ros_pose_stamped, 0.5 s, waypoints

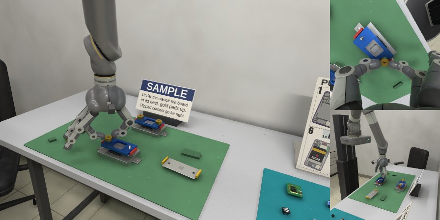R 483 -95 875, 0 0 -100, -80 60 0, 17, tips 0 -22 158, 30 116 164, 0 18 160, -30 119 162. Camera 59 -571 1254, 77 49 -41, 56 -83 6
pose: {position: {x: 0.4826, y: -0.0951, z: 0.8750}, orientation: {x: -0.449, y: 0.894, z: 0.001, w: 0.002}}
gripper: {position: 0.0172}
thumb: {thumb_x: 0.0000, thumb_y: -0.0223, thumb_z: 0.1579}
index: {index_x: 0.0303, index_y: 0.1158, index_z: 0.1638}
middle: {middle_x: 0.0000, middle_y: 0.0183, middle_z: 0.1596}
ring: {ring_x: -0.0303, ring_y: 0.1187, ring_z: 0.1622}

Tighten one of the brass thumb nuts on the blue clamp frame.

pose: {position: {x: 0.4832, y: -0.0948, z: 0.8750}, orientation: {x: 0.081, y: 0.997, z: 0.001, w: -0.001}}
gripper: {position: 0.0025}
thumb: {thumb_x: 0.0000, thumb_y: -0.0183, thumb_z: 0.1561}
index: {index_x: 0.0303, index_y: 0.1112, index_z: 0.1673}
middle: {middle_x: 0.0000, middle_y: 0.0142, middle_z: 0.1578}
ring: {ring_x: -0.0303, ring_y: 0.1113, ring_z: 0.1668}
